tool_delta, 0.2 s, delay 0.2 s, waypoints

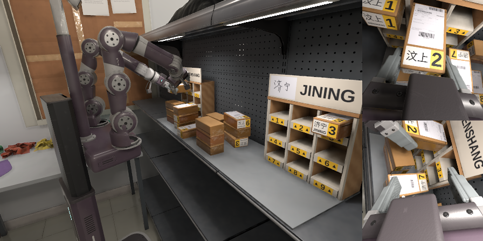R -11 169 1128, 12 56 82, 74 -60 30, 91. L -63 208 1260, 73 59 34, 42 1 -91, 73. Base. Camera 423, -2 31 95, 100 6 0

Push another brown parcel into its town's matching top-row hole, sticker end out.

R500500500501500499500 L527500536500501500497 B500500500
